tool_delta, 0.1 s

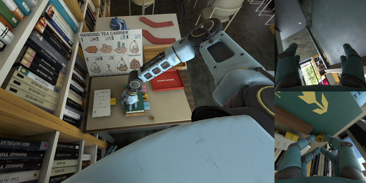R -62 652 269, -24 95 -22, 68 1 -74, 19, tips 18 -18 131, 19 17 131, -19 6 128, -19 -6 127. L -136 881 12, 52 66 54, -30 -46 84, 112, tips 19 66 131, 19 -66 131, -19 -66 131, -19 66 131. Base. Head -27 60. Camera 1530, 0 87 50, 100 0 0

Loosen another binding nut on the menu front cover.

R500506499485498456485t500513496i500477490m500491496r500509495 L500500501 B500500500 E500499
